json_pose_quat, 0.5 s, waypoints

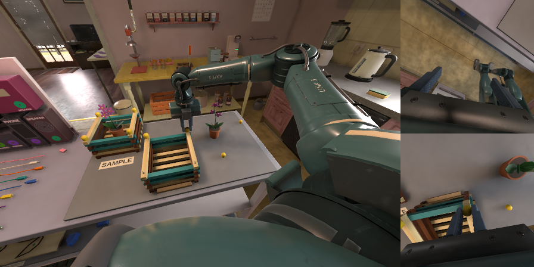R 499 -221 141, 0 0 -100, -32 -95 0, 20. L 297 358 191, -1 0 -100, -1 -100 0, 110. Base. Head -31 43. Camera 99 -43 514, 62 -38 -68, -52 -85 0
{"right": {"position": [0.499, -0.221, 0.141], "rotation": [0.001, 0.987, -0.162, 0.001], "gripper": 0.020}, "left": {"position": [0.297, 0.358, 0.191], "rotation": [0.001, -1.000, 0.003, 0.003], "gripper": 0.110}, "base": [0.000, 0.000, 0.000], "head": [-0.548, 0.750]}

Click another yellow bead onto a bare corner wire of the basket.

{"right": {"position": [0.499, -0.221, 0.138], "gripper": 0.034}, "left": {"position": [0.297, 0.358, 0.190]}, "head": [-0.550, 0.750]}
